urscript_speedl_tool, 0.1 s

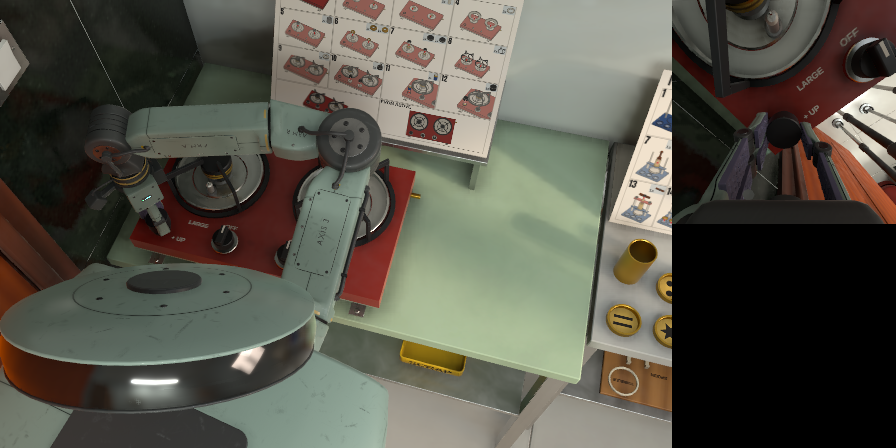R -381 1057 625, 0 100 0, 55 0 -83, 40. Base. Camera 1918, -4 87 49, 100 5 0

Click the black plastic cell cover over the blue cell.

speedl(in_tool([0.000, -0.001, 0.050, 0.00, 0.00, 0.00]), a=5)
rq_move(253)
set_base([0.000, 0.000, 0.00])
